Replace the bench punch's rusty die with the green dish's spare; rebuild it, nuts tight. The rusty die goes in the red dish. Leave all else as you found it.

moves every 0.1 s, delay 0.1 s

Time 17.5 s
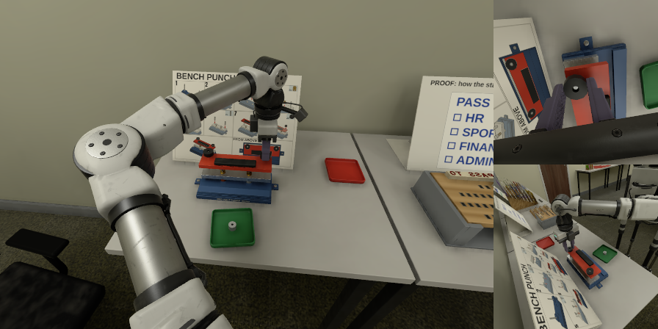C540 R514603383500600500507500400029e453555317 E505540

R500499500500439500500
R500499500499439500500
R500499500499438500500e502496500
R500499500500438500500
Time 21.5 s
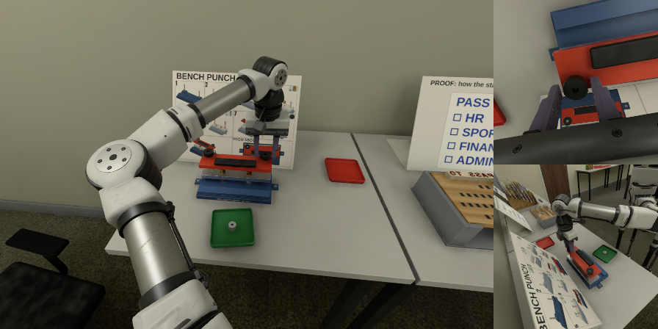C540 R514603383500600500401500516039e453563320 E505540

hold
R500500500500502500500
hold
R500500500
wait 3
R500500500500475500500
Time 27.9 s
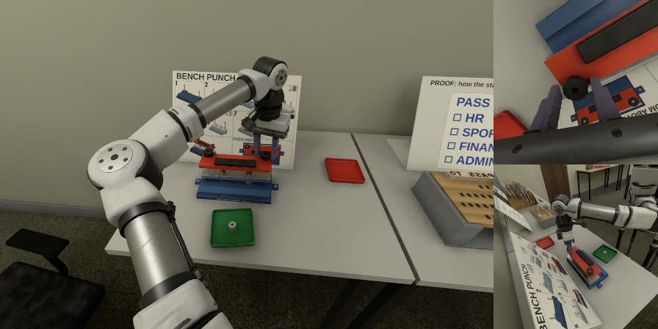C540 R514604383500600500408500538039e453563320 E505540

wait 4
R499500500
hold
hold
R499500500500475500500
R499500500500450500500
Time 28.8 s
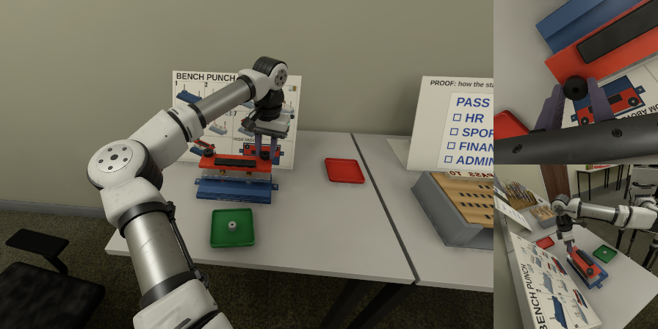C540 R514604383500600500407500538031e453563320 E505540

R499500500500439500500
R499500500500438500500
R499500500500438500500
R499500500500438500500
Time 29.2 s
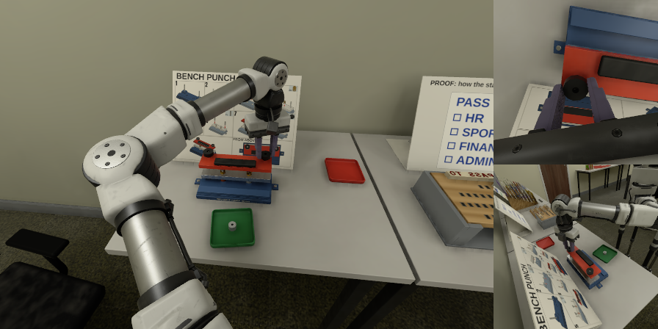C540 R514604383500600500408500461031e453560319 E505540

R499500500500438500500
R499500500499439499500
R499500500500439499500
R499500500500438500500
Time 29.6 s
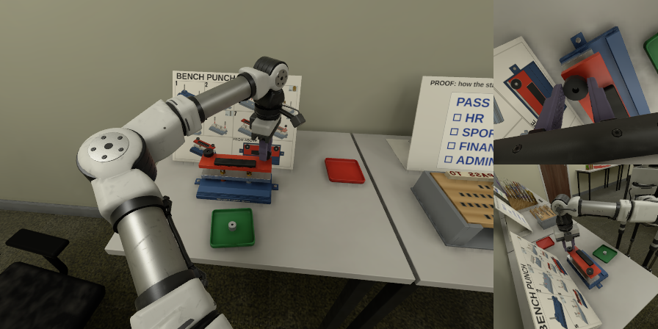C540 R513603383500600500473500404031e453556318 E505540

R500500500499438500500
R500500500499438500500
R500500500499438500500
R499500500499438500500
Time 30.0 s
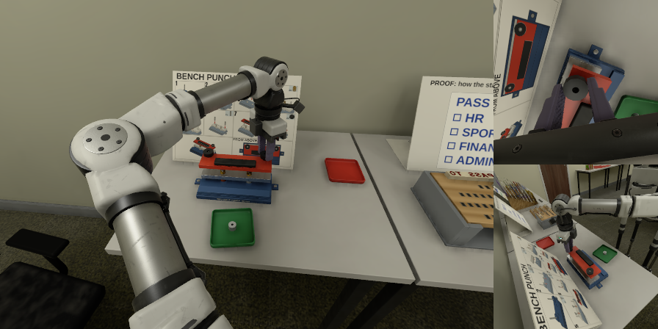C540 R513603383500600501558501419031e453552317 E505540

R499500500499439499500e501498500
R499500501500439499500
R500500501500438499500e500503501
R500500501500438500500e499503500
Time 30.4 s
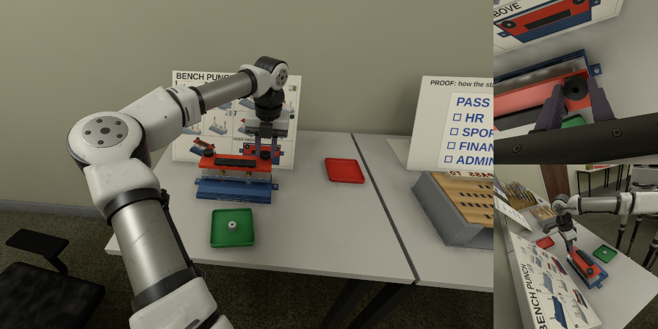C540 R513603383500600500600500494031e454548316 E505540

R499500501500438499500
R499500500500439499500e499501500
R499500500500439500500e499502500
R499500500500438500500e500499500
